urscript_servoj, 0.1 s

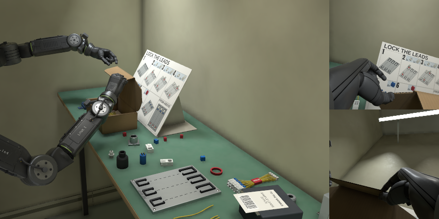R joints 43 7 -32 82 -28 7 69, 668 43 208, 69 71 -14, 20 0 98, 0, tips 12 38 104, 13 49 105, 6 38 53, -9 36 47, -18 35 43. L joints 95 52 -87 62 119 -38 37, 714 295 219, 27 -81 -53, -95 -32 0, 18, tips 12 -18 104, 13 -60 105, 5 -37 62, -8 -34 55, -18 -33 50. Torso joints 584. Base. Camera 236 -1198 593, 42 83 -36, 90 -44 3
servoj([0.7543, 0.1249, -0.5594, 1.4289, -0.4895, 0.1161, 1.2055]) # right
rq_move(255) # right
set_thumb([0.012, 0.038, 0.104]) # right
set_index([0.013, 0.049, 0.105]) # right
set_middle([0.006, 0.038, 0.053]) # right
set_ring([-0.009, 0.036, 0.047]) # right
set_little([-0.018, 0.035, 0.043]) # right
servoj([1.6622, 0.9080, -1.5186, 1.0901, 2.0734, -0.6586, 0.6494]) # left
rq_move(197) # left
set_thumb([0.012, -0.018, 0.104]) # left
set_index([0.013, -0.060, 0.105]) # left
set_middle([0.005, -0.037, 0.062]) # left
set_ring([-0.008, -0.034, 0.055]) # left
set_little([-0.018, -0.033, 0.050]) # left
set_torso([0.584])
set_base([0.000, 0.000, 0.0000])

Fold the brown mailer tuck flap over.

servoj([0.8590, 0.2394, -0.7188, 1.5098, -0.3779, -0.1124, 1.3325]) # right
set_thumb([0.014, 0.038, 0.103]) # right
set_index([0.013, 0.051, 0.105]) # right
set_ring([-0.009, 0.035, 0.047]) # right
set_little([-0.018, 0.034, 0.044]) # right
set_index([0.012, -0.061, 0.105]) # left
set_ring([-0.009, -0.034, 0.056]) # left
